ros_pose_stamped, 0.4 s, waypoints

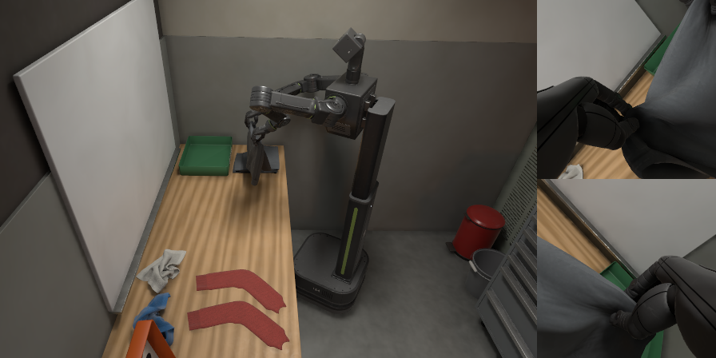R 568 71 298, 12 12 -99, 75 64 17, 4, tips 14 26 104, 19 43 106, 3 43 107, -11 37 102, -23 40 92. L 445 198 298, 12 12 -99, -93 -34 -16, 0, tips 19 -44 100, 20 -54 107, 5 -42 103, -11 -40 103, -23 -43 92. Base. Camera -386 1598 1254, 38 -71 -59, -87 -49 2
right_pose: {position: {x: 0.5684, y: 0.0712, z: 0.2978}, orientation: {x: 0.420, y: 0.904, z: 0.080, w: 0.031}}
right_gripper: {position: 0.0040}
right_thumb: {thumb_x: 0.0135, thumb_y: 0.0265, thumb_z: 0.1043}
right_index: {index_x: 0.0187, index_y: 0.0430, index_z: 0.1058}
right_middle: {middle_x: 0.0028, middle_y: 0.0432, middle_z: 0.1070}
right_ring: {ring_x: -0.0109, ring_y: 0.0372, ring_z: 0.1017}
right_little: {little_x: -0.0228, little_y: 0.0399, little_z: 0.0917}
left_pose: {position: {x: 0.4446, y: 0.1985, z: 0.2985}, orientation: {x: -0.818, y: 0.568, z: -0.018, w: 0.084}}
left_gripper: {position: 0.0000}
left_thumb: {thumb_x: 0.0190, thumb_y: -0.0436, thumb_z: 0.0999}
left_index: {index_x: 0.0202, index_y: -0.0540, index_z: 0.1068}
left_middle: {middle_x: 0.0046, middle_y: -0.0415, middle_z: 0.1034}
left_ring: {ring_x: -0.0107, ring_y: -0.0404, ring_z: 0.1025}
left_little: {little_x: -0.0227, little_y: -0.0429, little_z: 0.0921}
base: {forward: 0.0000, left: 0.0000, turn_left: 0.000}

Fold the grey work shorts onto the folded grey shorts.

right_pose: {position: {x: 0.5679, y: 0.0742, z: 0.2982}, orientation: {x: 0.420, y: 0.904, z: 0.079, w: 0.032}}
right_gripper: {position: 0.0003}
right_thumb: {thumb_x: 0.0187, thumb_y: 0.0668, thumb_z: 0.0815}
right_index: {index_x: 0.0139, index_y: 0.0177, index_z: 0.0916}
right_middle: {middle_x: 0.0043, middle_y: 0.0283, middle_z: 0.0977}
right_ring: {ring_x: -0.0097, ring_y: 0.0338, ring_z: 0.0997}
right_little: {little_x: -0.0227, little_y: 0.0402, little_z: 0.0917}
left_pose: {position: {x: 0.4442, y: 0.2014, z: 0.2984}, orientation: {x: -0.818, y: 0.568, z: -0.019, w: 0.083}}
left_thumb: {thumb_x: 0.0180, thumb_y: -0.0671, thumb_z: 0.0836}
left_index: {index_x: 0.0156, index_y: -0.0261, index_z: 0.0937}
left_middle: {middle_x: 0.0045, middle_y: -0.0358, middle_z: 0.0999}
left_ring: {ring_x: -0.0107, ring_y: -0.0408, ring_z: 0.1025}
left_little: {little_x: -0.0231, little_y: -0.0433, little_z: 0.0921}
base: {forward: 0.0021, left: -0.0163, turn_left: 0.010}
